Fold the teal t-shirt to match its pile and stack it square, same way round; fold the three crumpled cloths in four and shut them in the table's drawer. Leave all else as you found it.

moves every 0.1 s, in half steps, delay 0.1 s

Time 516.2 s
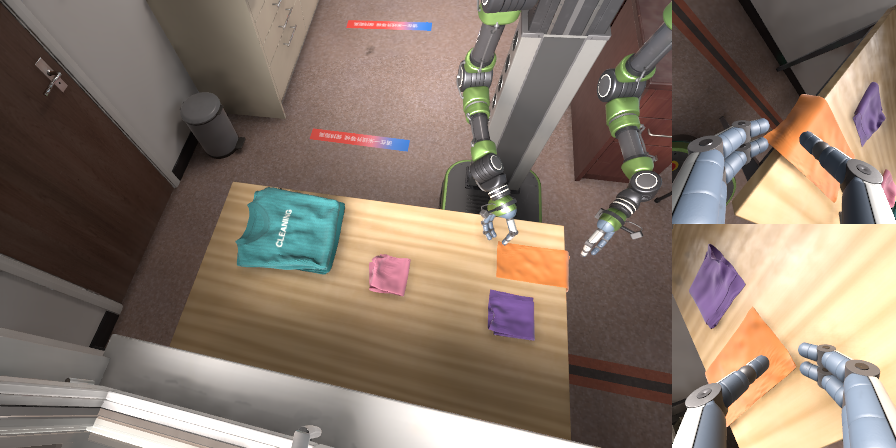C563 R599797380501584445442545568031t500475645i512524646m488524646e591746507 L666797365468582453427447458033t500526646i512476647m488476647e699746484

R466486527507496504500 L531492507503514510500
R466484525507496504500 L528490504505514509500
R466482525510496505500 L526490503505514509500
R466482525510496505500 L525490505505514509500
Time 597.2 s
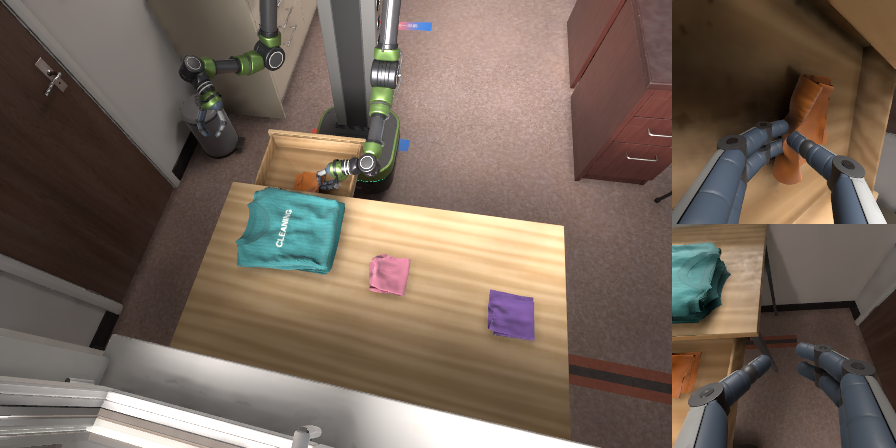C563 R349774492486571432402498518027t500477646i512521647m488521647e401767585 L449828461437578500424439522000t500511645i512496647m488496647e517759533

Lt500513501i500483500m500483500
Li500485501m500485501
Li500493500m500493500
Lt500502500
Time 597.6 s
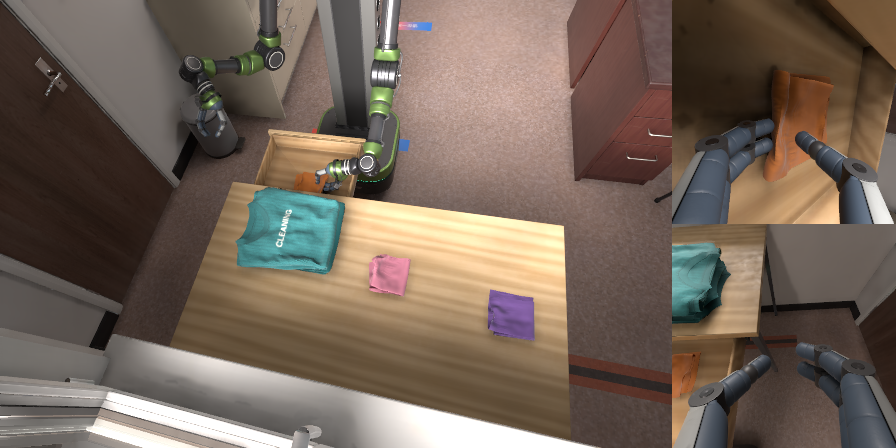C563 R349774492486571432402498518027t500477646i512521647m488521647e401767585 L449828461437578500424439522025t500522645i512479647m488479647e517759533

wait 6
L501498502500500494500
L501496502498500486500
L498496501497500476500
L498494501494498468500
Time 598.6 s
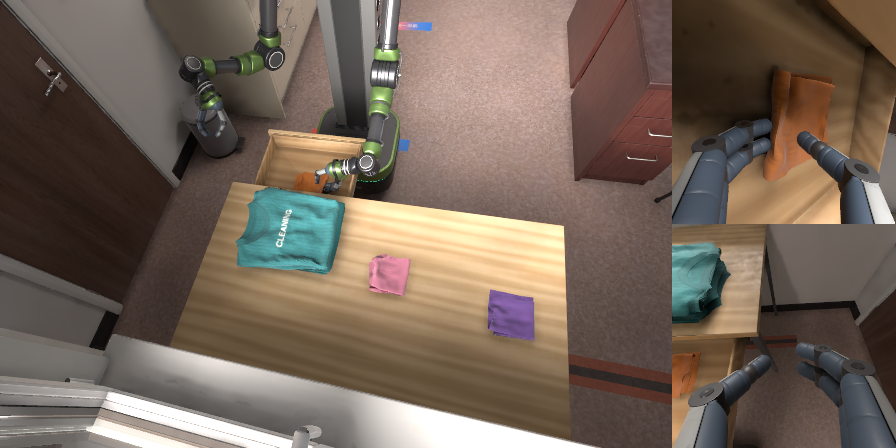C563 R349774492486571432402498518027t500477646i512521647m488521647e401767585 L449828461439580500422441522027t500523645i512479646m488478646e517759534

L497492499493498464500
L496492499492496461500
L497494497492496461500
L495494497492496461500
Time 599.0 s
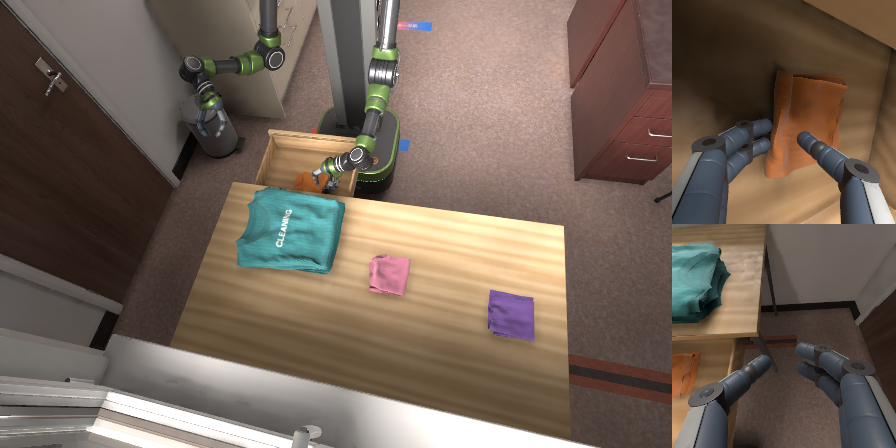C563 R349774492486571432402498518027t500477646i512521647m488521647e401767585 L449828461456590497412458522027t500523645i512479646m488478646e515761538

L497498499490498461500
L499500498490498461500
L499502498490498461500
L501502497492496463500
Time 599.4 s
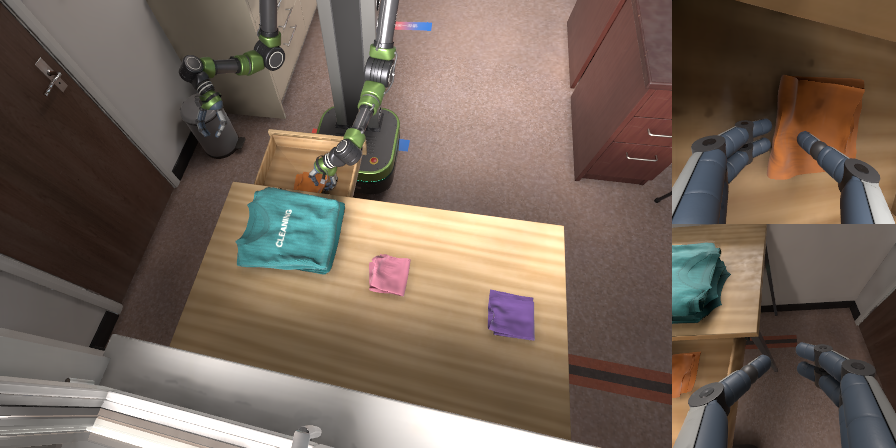C563 R349774492486571432402498518027t500477646i512521647m488521647e401767585 L449828460477597491405480523027t500523645i512479646m488478646e512761540

L506500498492498467500
L514500498494498473500
L522500497496498480500
L530500495
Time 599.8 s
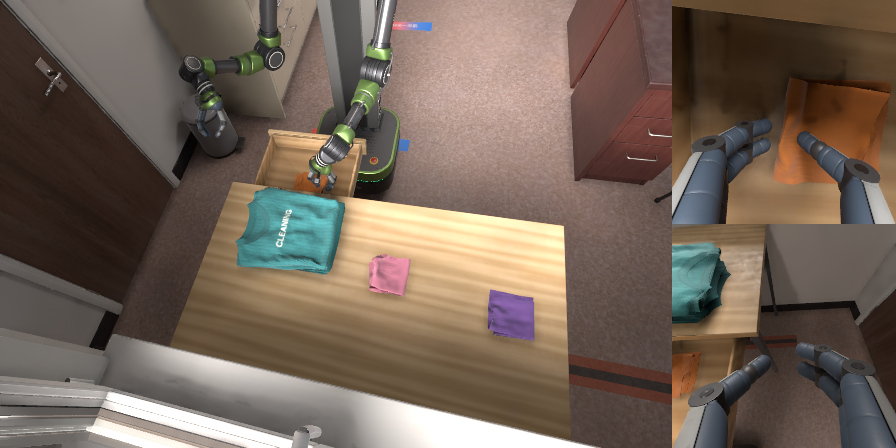C563 R349774492486571432402498518027t500477646i512521647m488521647e401767585 L450828459497599486402500522027t500523645i512479646m488478646e508760539

L534500494498500494500
L536500495499500496500
L534494496
L529488499
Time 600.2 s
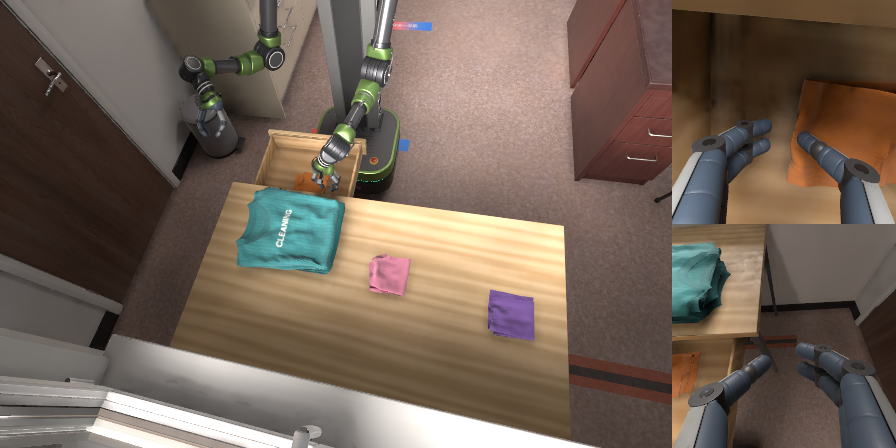C563 R349774492486571432402498518027t500477646i512521647m488521647e401767585 L455829458503599485402506521027t500523645i512479646m488478646e509760540

L523478501
L518472505501500502500
L513468507501500504500
L511466509
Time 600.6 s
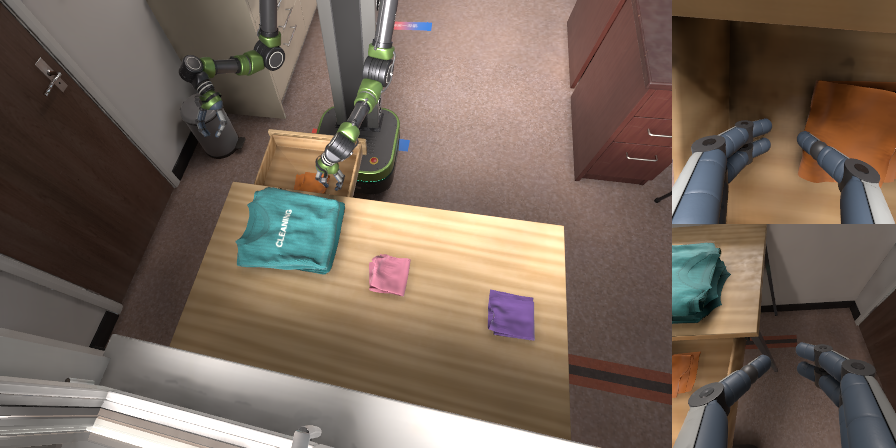C563 R349774492486571432402498518027t500477646i512521647m488521647e401767585 L459826458503599485402506521027t500523645i512479646m488478646e511761541

L509466510499500504500
L509466510
L507466510
L505466511501500502500
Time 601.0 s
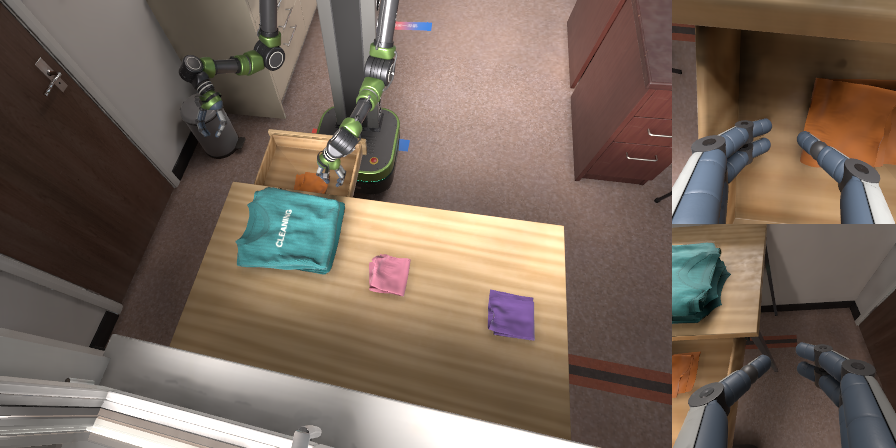C563 R349774492486571432402498518027t500477646i512521647m488521647e401767585 L461820459501599485402504521027t500523645i512479646m488478646e513763543

L504466511499500503500
L504466511
L504466511499500503500
L505466511499502503500
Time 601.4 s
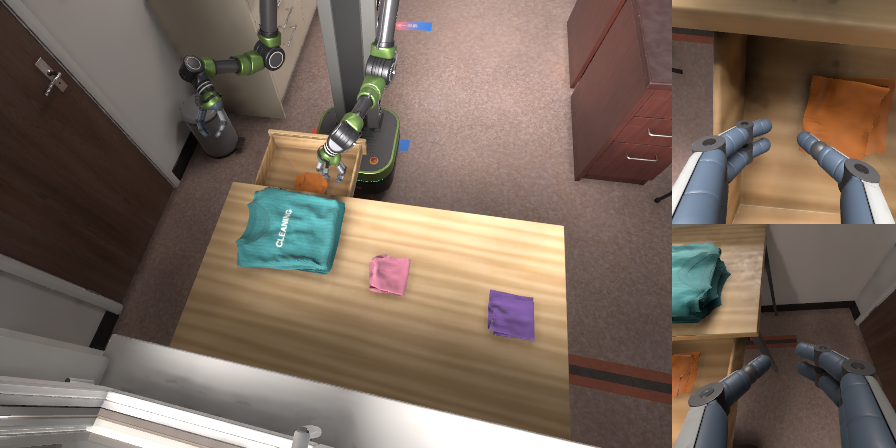C563 R349774492486571432402498518027t500477646i512521647m488521647e401767585 L461815461500599485402503521027t500523645i512479646m488478646e514764545

L505466511
L505466511499500503500
L504466511
L504466511499500503500
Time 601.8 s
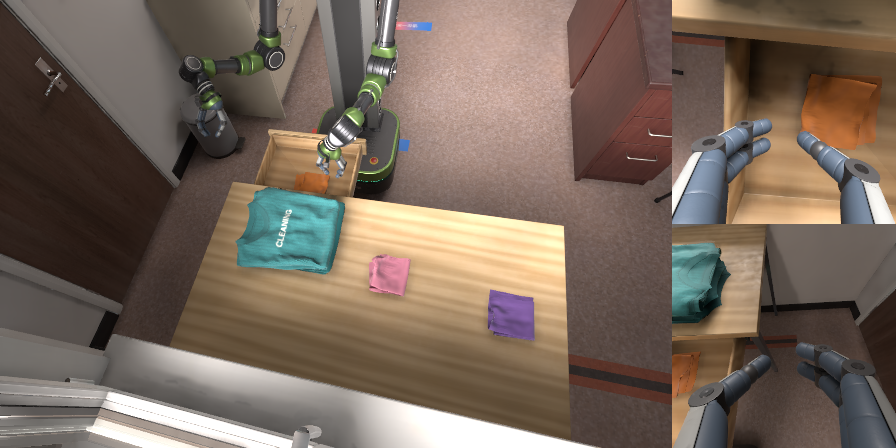C563 R349774492486571432402498518027t500477646i512521647m488521647e401767585 L462810463498599484402502522027t500523645i512479646m488478646e514764547

L505466511
L505466511499500503500
L505472509
L504478507
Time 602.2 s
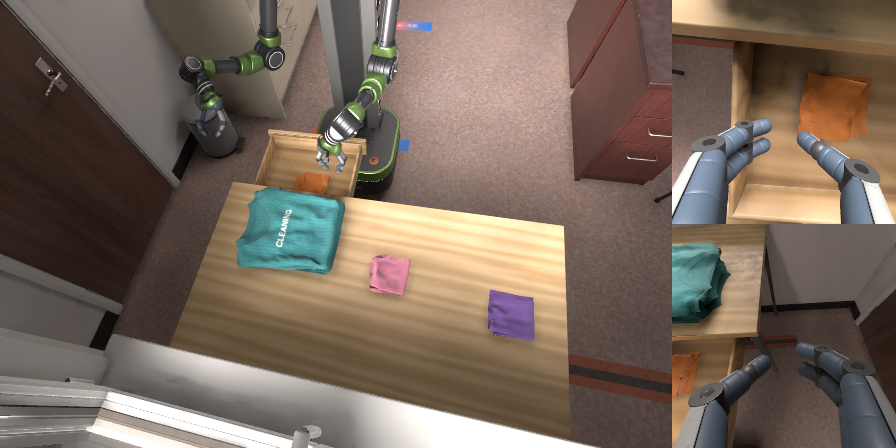C563 R349774492486571432402498518027t500477646i512521647m488521647e401767585 L462804464497599483402501521027t500523645i512479646m488478646e515765548

L504486505
hold
hold
hold
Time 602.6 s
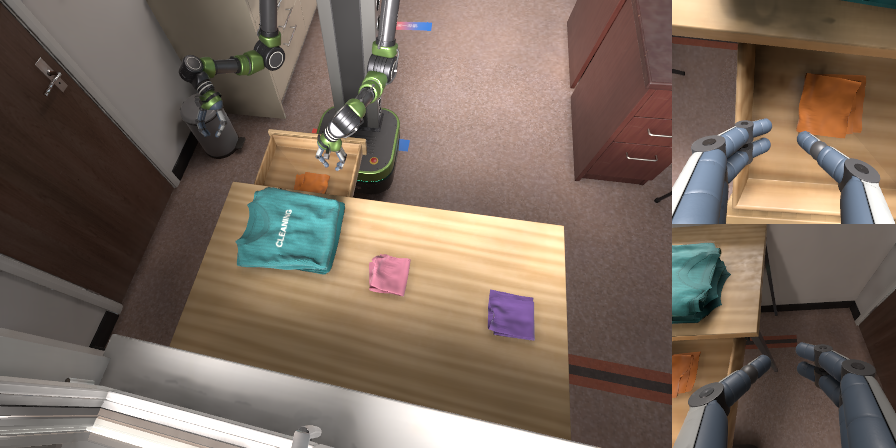C563 R349774492486571432402498518027t500477646i512521647m488521647e401767585 L462801465497599483402500521027t500523645i512479646m488478646e515765548

L492508502501500497500
L484518503500500492500
L472532505500500485500
L462540506500498481500
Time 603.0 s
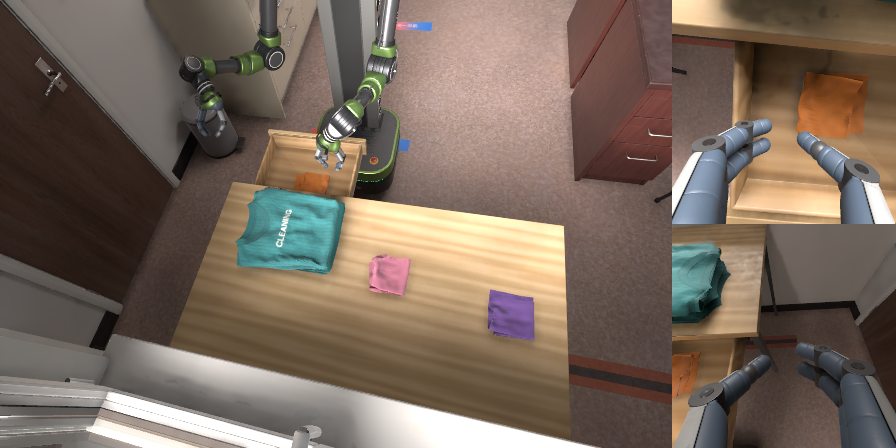C563 R349774492486571432402498518027t500477646i512521647m488521647e401767585 L461803465499599484402503521027t500523645i512479646m488478646e515765548

L456548506499498477500
L454550506499498477500
L454552506499498477500
L456548506499498477500
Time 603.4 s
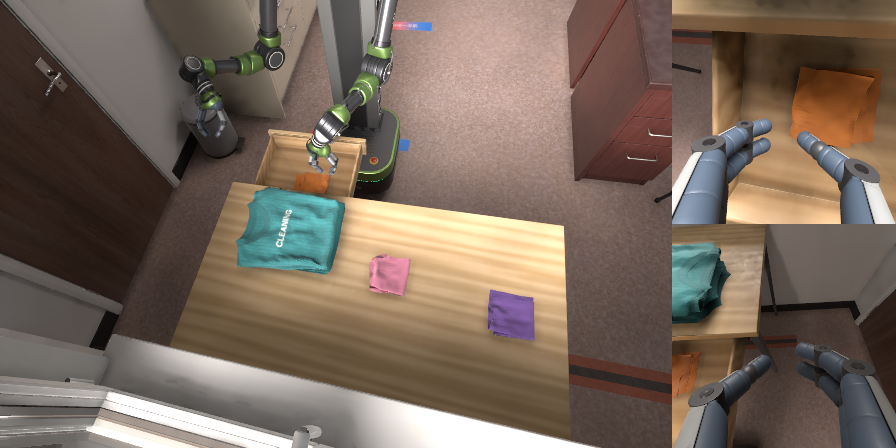C563 R349774492486571432402498518027t500477646i512521647m488521647e401767585 L454811466512598484403515520027t500523645i512479646m488478646e509763546

L464542505500498479500
L472532505499500484500
L484520503
hold
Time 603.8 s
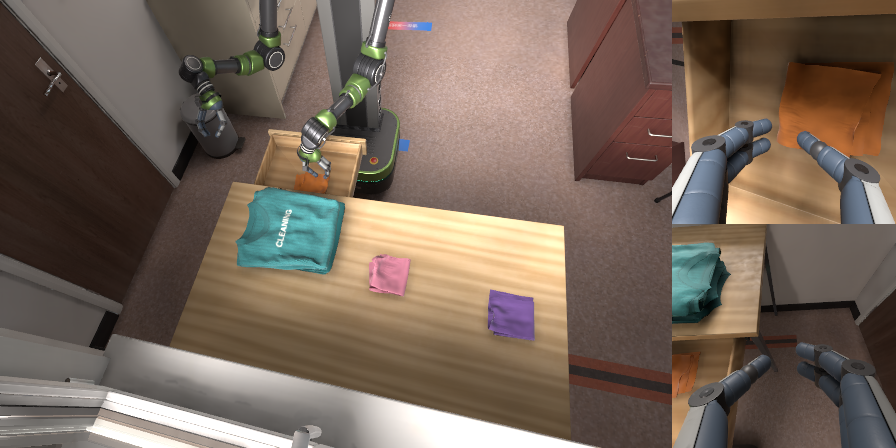C563 R349774492486572432402498518027t500477646i512521647m488521647e401767585 L448818466524596484406527519027t500523645i512479646m488478646e503760543

L499500503500500500500
L501498502
hold
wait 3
L504498499
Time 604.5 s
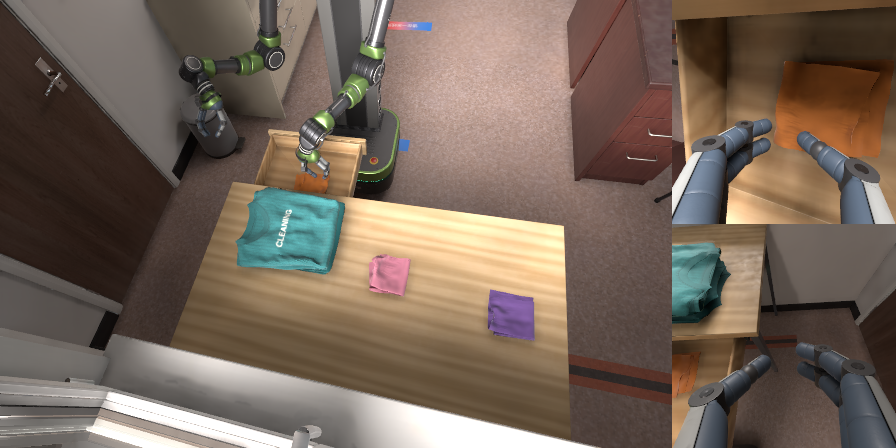C563 R349774492486571432402498518027t500477646i512521647m488521647e401767585 L447819467524596484406527520027t500523645i512479646m488478646e502760542

hold
hold
hold
L501504502
L501508502
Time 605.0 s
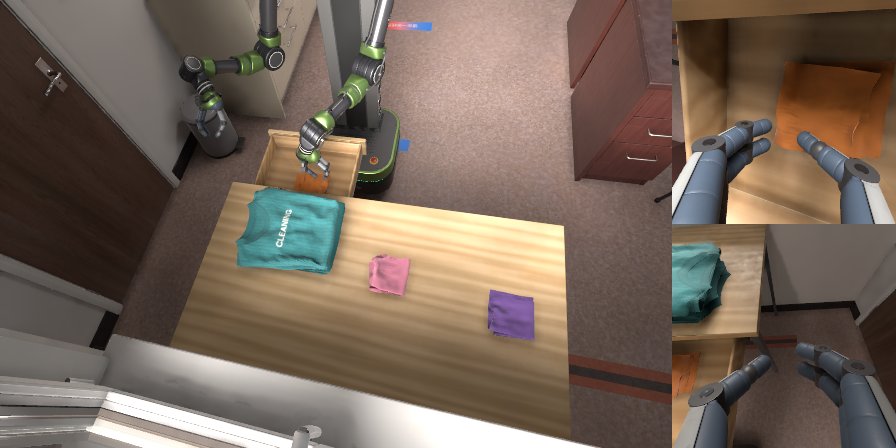C563 R349774492486571432402498518027t500477646i512521647m488521647e401767585 L448819466524596484406527520027t500523645i512479646m488478646e502759542

L501516502
L500520500500498500500
L499522503
L499524503
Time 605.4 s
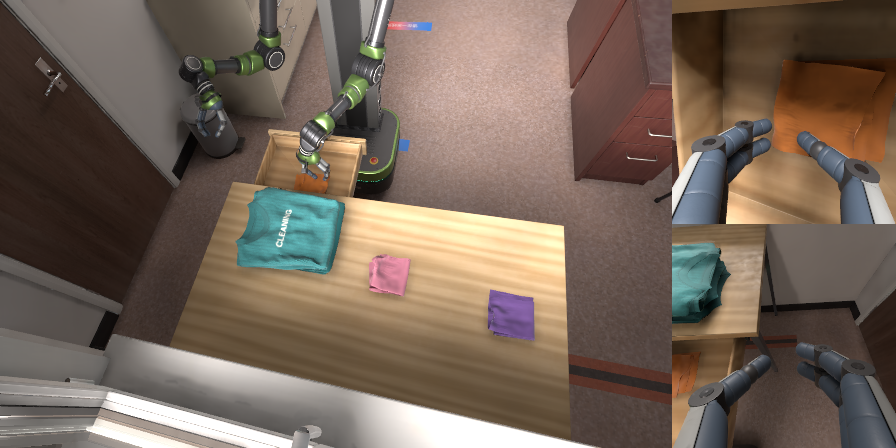C563 R349774492486571432402498518027t500477646i512521647m488521647e401767585 L447822466525596484406527519027t500523645i512479646m488478646e502759542

L499524503
L499524503
L499524503
L497524503
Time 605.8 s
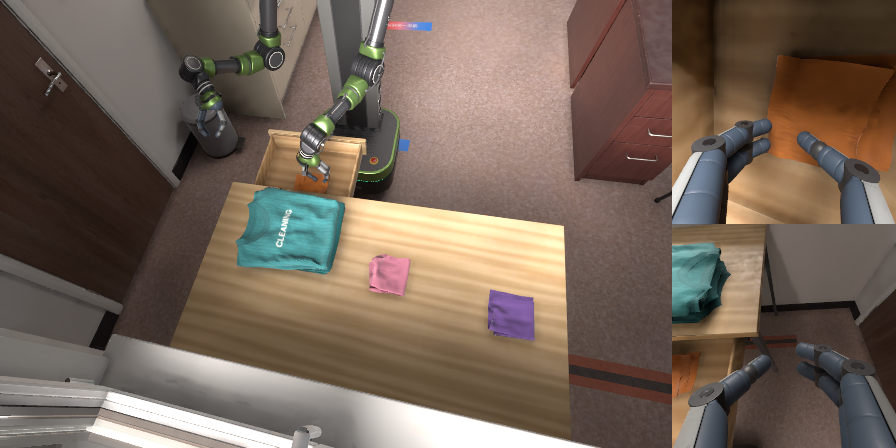C563 R349774492486571432402498518027t500477646i512521647m488521647e401767585 L447826467525596484406527519027t500523645i512479646m488478646e501759541

L492518502
L484510503
L478502505
L477498505
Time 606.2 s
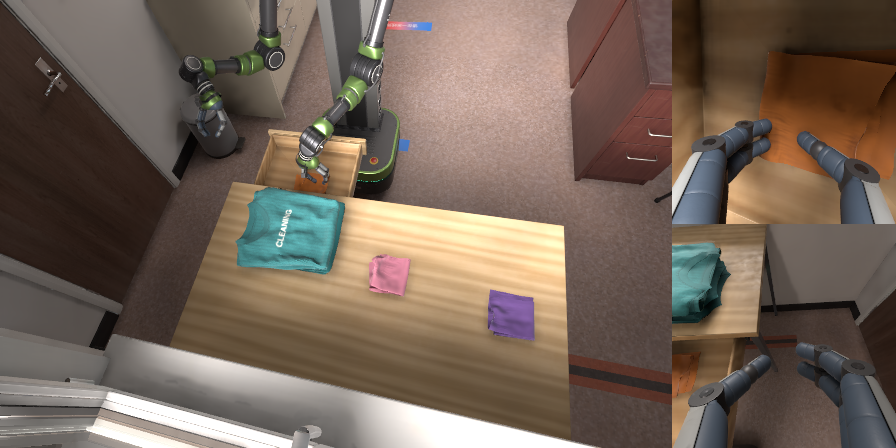C563 R349774492486571432402498518027t500477646i512521647m488521647e401767585 L445829467525596484406527519027t500523645i512479646m488478646e500758541

L477498505
L477496505
L483490505
L489482505
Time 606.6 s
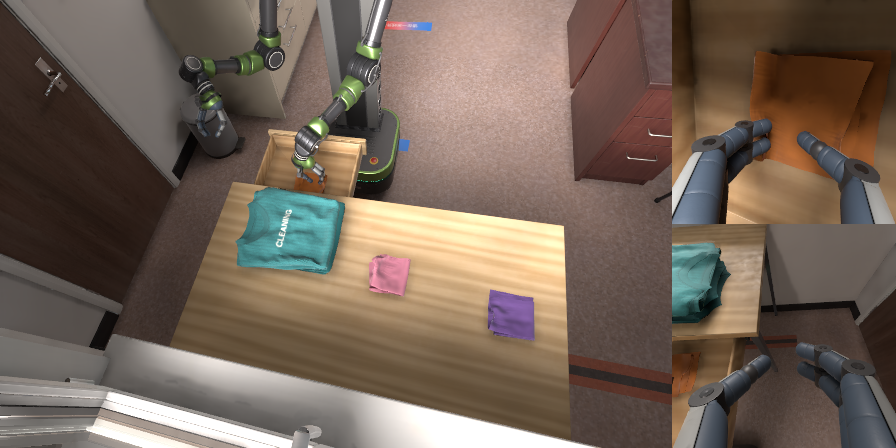C563 R349774492486571432402498518027t500477646i512521647m488521647e401767585 L441829467525596484406528519027t500523645i512479646m488478646e498757540

L495476504
L499474503
L499474504
L501472504
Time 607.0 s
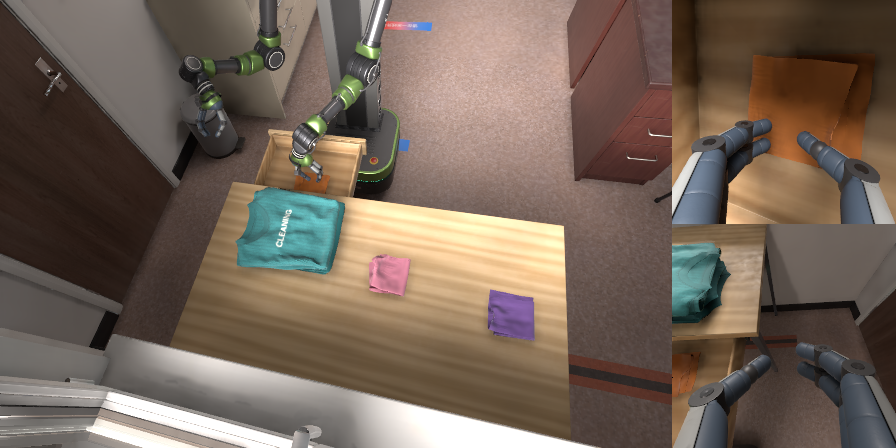C563 R349774492486571432402498518027t500477646i512521647m488521647e401767585 L439825468525596484406527519027t500523645i512479646m488478646e497757540

L506474505501500502500
L509474501500500506500
L513474500500500508500
L515474500500500508500
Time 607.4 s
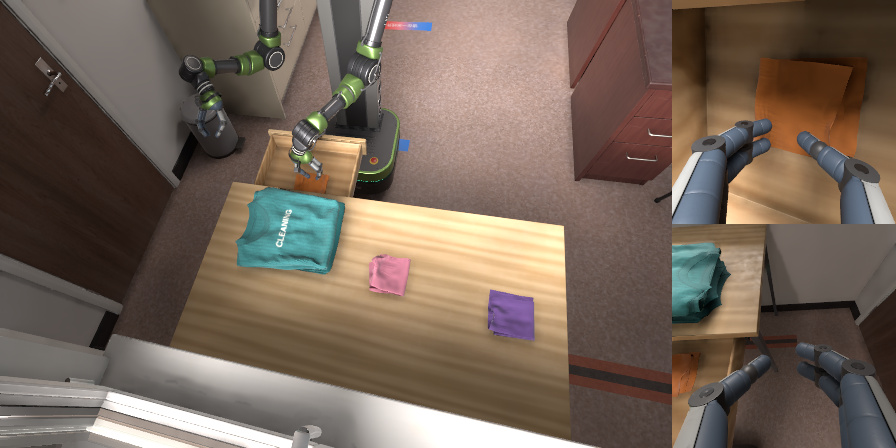C563 R349774492486571432402498518027t500477646i512521647m488521647e401767585 L440821468523596484405526519027t500523645i512479646m488478646e498758541

L515474500498500507500
L515476502498502507500
L515476502498502507500
L515474502500502508500
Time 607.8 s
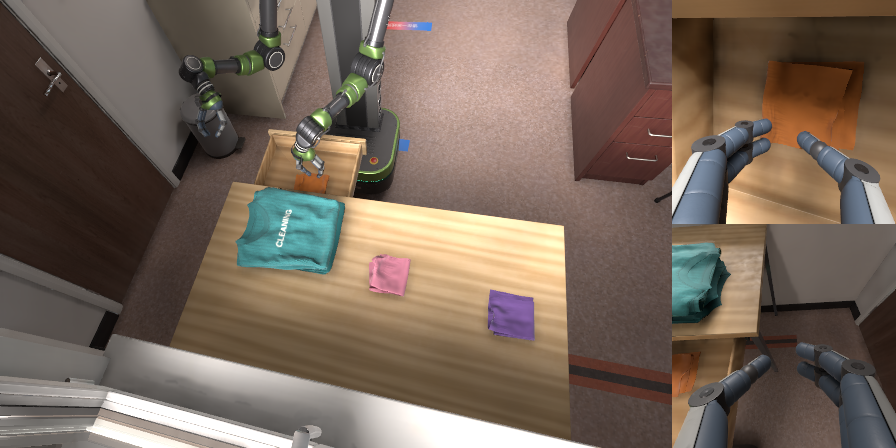C563 R349774492486571432402498518027t500477646i512521647m488521647e401767585 L442817468519597483404522519027t500523645i512479646m488478646e501759543

L515474502500500508500
L515474502500500508500
L515476500499500509500
L515476500498500507500
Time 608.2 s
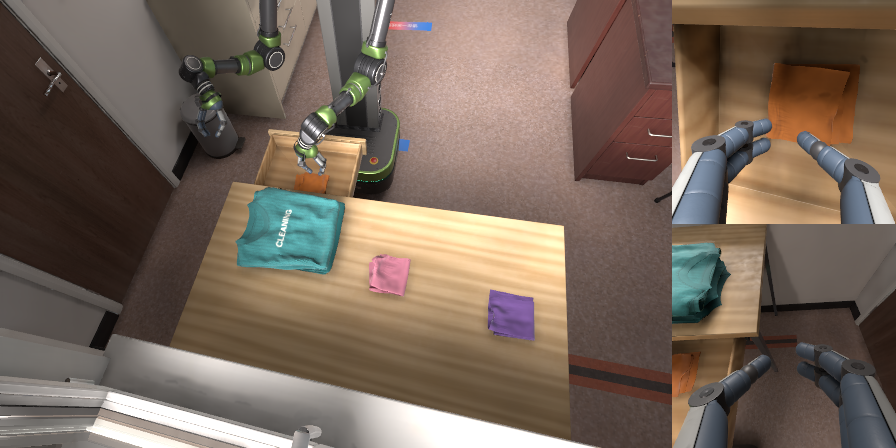C563 R349774492486571432402498518027t500477646i512521647m488521647e401767585 L444813468514598483403517520027t500523645i512479646m488478646e503761544

L515476502498500507500
L515476502500500506500
L517476501500500508500
L515474500499502509500
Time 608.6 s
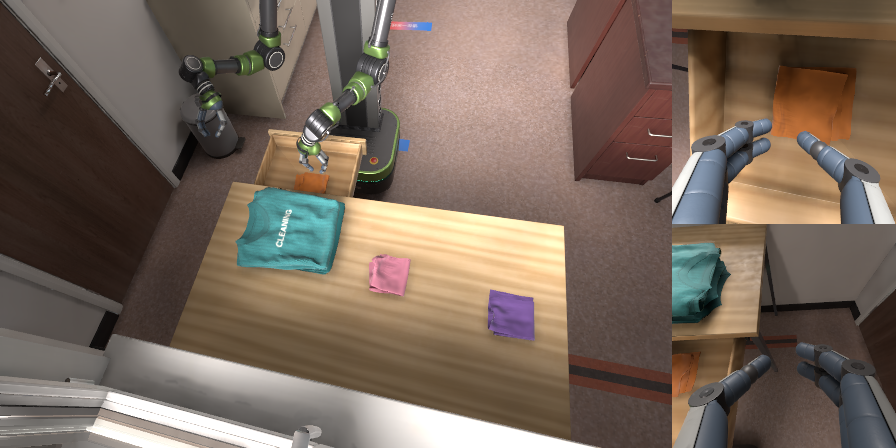C563 R349774492486571432402498518027t500477646i512521647m488521647e401767585 L446809468510598483403513520027t500523645i512479646m488478646e506762545

L515474502499502509500
L515476502498502507500
L513480502500500506500
L511484501
